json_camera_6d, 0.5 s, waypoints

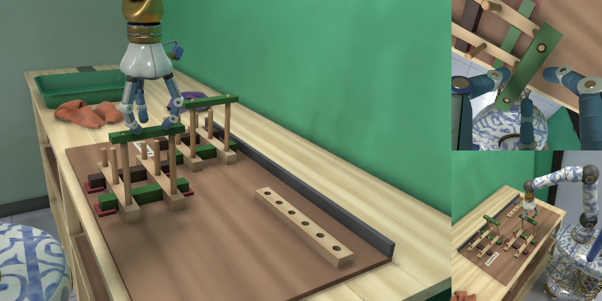R -144 -54 773, -3 91 41, 49 37 -79, 47, tips 0 -31 147, 27 16 147, -27 16 146. Base. Camera 472, 2 -92 -40
{"arm": {"position": [-0.144, -0.054, 0.773], "rotation": [0.873, -0.178, 0.454, 0.487, 0.375, -0.789], "gripper": 0.047, "thumb": [0.000, -0.031, 0.147], "index": [0.027, 0.016, 0.147], "middle": [-0.027, 0.016, 0.146]}, "base": [0.000, 0.000, 0.000]}

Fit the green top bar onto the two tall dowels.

{"arm": {"position": [-0.144, -0.060, 0.770], "rotation": [0.873, -0.176, 0.455, 0.488, 0.357, -0.796], "gripper": 0.042, "thumb": [0.000, -0.026, 0.147], "index": [0.023, 0.013, 0.147], "middle": [-0.024, 0.014, 0.147]}, "base": [0.000, 0.000, 0.000]}
